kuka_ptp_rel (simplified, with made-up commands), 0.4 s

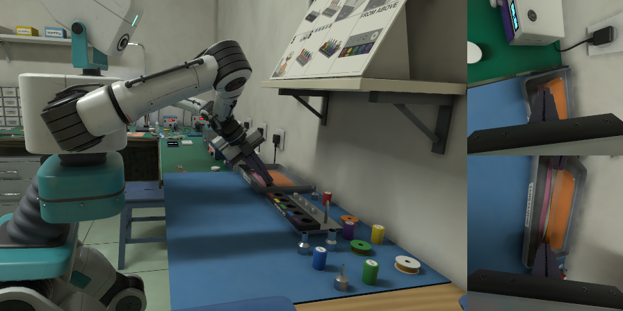R joints 114 8 -120 96 -110 66 14, 580 -29 41, 62 -9 -78, 77 -11 63, 2. L joints 101 43 -106 105 60 -59 -24, 608 164 40, 62 -9 -78, 77 -11 63, 2. Torso joints 209. Base. Camera 111 -880 326, 37 91 -21, 93 -37 4

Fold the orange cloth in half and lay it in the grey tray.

R: PTP_REL {A1 0.45, A2 0.27, A3 0.26, A4 0.54, A5 0.29, A6 0.30, A7 -0.01}
R: GRIP(19.9)
L: PTP_REL {A1 0.41, A2 0.18, A3 0.14, A4 0.47, A5 0.24, A6 -0.50, A7 -0.08}
L: GRIP(20.0)
